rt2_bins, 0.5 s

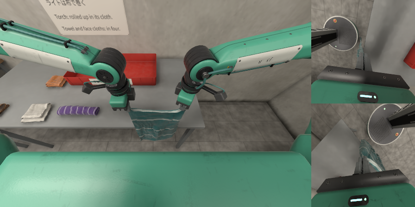R 370 -117 251, -1 0 -100, -88 48 1, 2. L 362 119 251, 0 0 -100, 100 1 0, 2. Base. Head 0 55. Camera 127 0 627, 57 0 -82, 0 -100 0

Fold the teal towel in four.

0 176 128 89 128 128 119 248 176 128 90 128 128 128 248 128 128 128 128 128
